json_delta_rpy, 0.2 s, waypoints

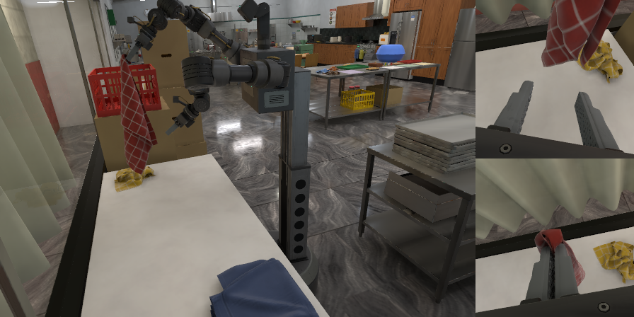R 672 23 1514, 70 10 -70, 14 -99 0, 3. L 533 126 1195, 72 -29 -63, -38 -93 0, 49. Base. Camera 475 1471 1604, -16 -90 -40, -98 20 -5

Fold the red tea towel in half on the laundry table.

{"right": {"position": {"x": 0.3, "y": 0.3, "z": 0.0}, "rotation": {"roll": 0.0, "pitch": 0.0, "yaw": 0.1}, "grip": 0.05}, "left": {"position": {"x": 9.8, "y": -20.4, "z": -15.9}, "rotation": {"roll": -2.0, "pitch": -4.0, "yaw": -1.4}}}
